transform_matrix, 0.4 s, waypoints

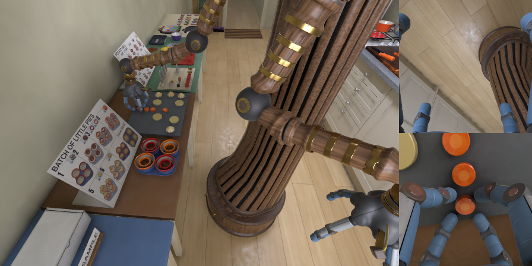R 612 -479 33, 0 0 -100, 99 17 0, 45, tips 0 -32 179, 32 0 179, 0 32 179, -32 0 179. L 110 588 223, 0 0 -100, 97 -25 0, 195, tips 0 110 179, 110 0 179, 0 -110 179, -110 0 179. Base. Camera 580 623 841, -23 -66 -72, -94 34 -1
right matrix: -0.170 0.985 0.000 0.612 0.985 0.170 0.005 -0.479 0.005 0.001 -1.000 0.033; gripper: 0.045; thumb: 0.000 -0.032 0.179; index: 0.032 0.000 0.179; middle: 0.000 0.032 0.179; ring: -0.032 0.000 0.179
left matrix: 0.251 0.968 0.002 0.110 0.968 -0.251 0.000 0.588 0.001 0.002 -1.000 0.223; gripper: 0.195; thumb: 0.000 0.110 0.179; index: 0.110 0.000 0.179; middle: 0.000 -0.110 0.179; ring: -0.110 0.000 0.179
base: 0.000 0.000 0.000

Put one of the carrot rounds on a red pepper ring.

right matrix: -0.170 0.985 0.002 0.612 0.985 0.170 0.004 -0.479 0.003 0.003 -1.000 0.031; gripper: 0.041; thumb: 0.000 -0.029 0.179; index: 0.030 0.000 0.179; middle: 0.000 0.029 0.179; ring: -0.029 0.000 0.179
left matrix: 0.251 0.968 0.002 0.110 0.968 -0.251 0.001 0.589 0.001 0.002 -1.000 0.223
